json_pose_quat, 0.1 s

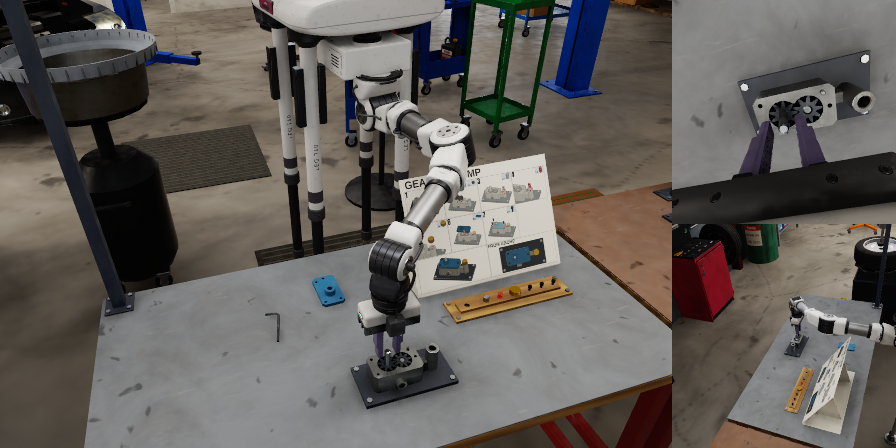R 828 -270 100, 0 0 -100, 10 99 0, 26. Base. Camera 1452 -618 872, -78 31 -55, 39 92 -3
{"arm": {"position": [0.828, -0.270, 0.100], "rotation": [0.003, -0.052, -0.999, -0.002], "gripper": 0.026}, "base": [0.000, 0.000, 0.000]}

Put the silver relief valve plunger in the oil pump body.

{"arm": {"position": [0.817, -0.235, 0.120], "rotation": [0.004, -0.051, -0.999, -0.002]}}
